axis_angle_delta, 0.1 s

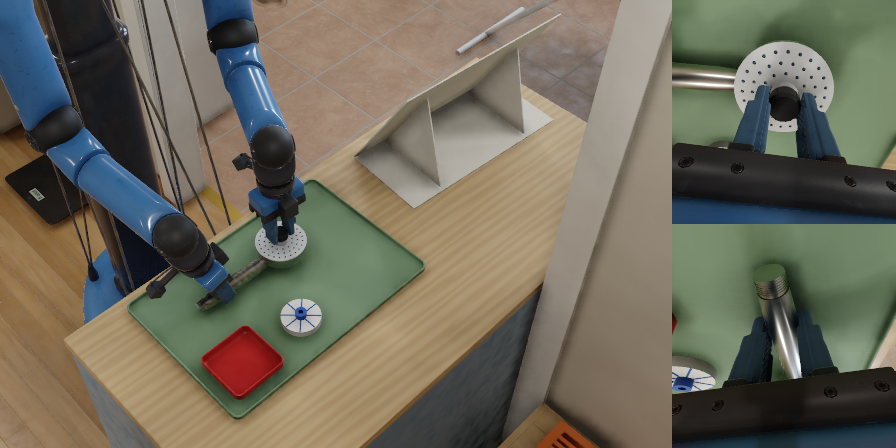R 447 -119 24, 0 31 -95, -100 0 0, 27. L 446 30 70, 0 0 -100, 9 100 0, 28. Base. Camera 1335 -650 1379, -48 44 -76, 69 73 -1

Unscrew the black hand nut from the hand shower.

right position: 0.0 0.0 0.0; rotation: -0.80 -0.51 -0.32 0.3; gripper: 0.0
left position: 0.0 0.0 0.1; rotation: 0.00 0.00 1.00 29.0; gripper: 0.0
base: 0.0 0.0 0.0
